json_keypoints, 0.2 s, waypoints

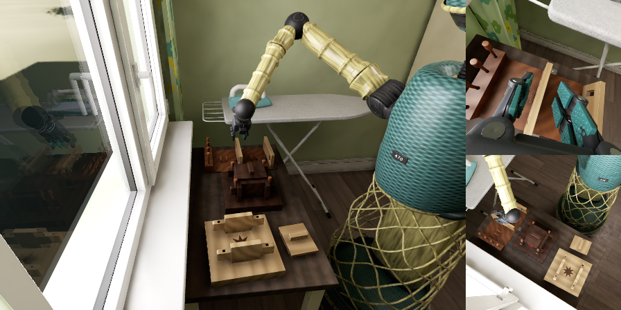R 584 -569 903, -11 -55 -83, -98 19 0, 45. Camera 1026 526 1557, -29 -78 -55, -94 35 1
{"arm": {"points": [597.4, -503.3, 1002.9, 616.2, -575.2, 903.4, 552.8, -562.6, 903.3]}}

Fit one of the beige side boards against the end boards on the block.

{"arm": {"points": [593.8, -520.3, 972.0, 609.5, -593.5, 872.8, 546.7, -577.9, 872.5]}}
